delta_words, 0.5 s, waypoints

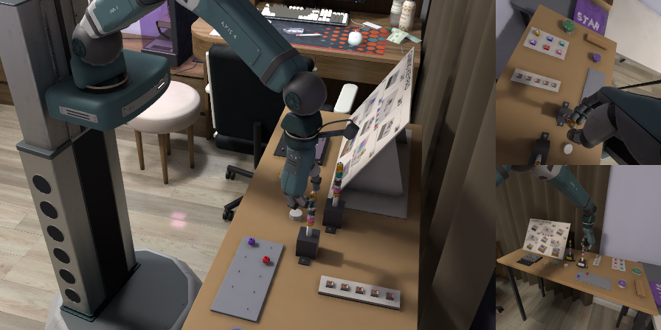R 137 660 825, 41 80 44, -54 60 -59, 15, tips 13 32 124, 24 61 125, 7 63 126. Camera 828, 1 58 81, 100 -1 0

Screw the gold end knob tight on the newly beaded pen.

R right 4 ccw 55 open 1t502499500i500502500m500500500
